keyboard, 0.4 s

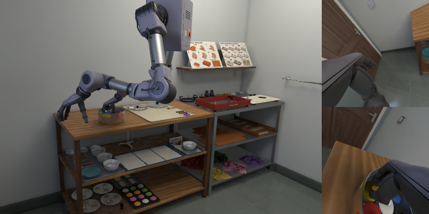R -363 523 1814, -8 100 -2, -100 -8 5, 18, tips 15 30 124, 22 63 125, 5 64 125, -12 41 58, -28 39 53. L -388 362 1168, 0 100 0, 96 0 -28, 96, tips 15 12 123, 26 -105 124, 5 -106 125, -16 -106 122, -40 -102 103. Base. Camera 593, 1 24 97, 100 -3 0

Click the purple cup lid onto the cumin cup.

R> d29 r53 w14 e10 z7 thumb 0 -1 0 index 0 1 0 middle 0 2 0 ring 0 -1 5 little 0 -1 4
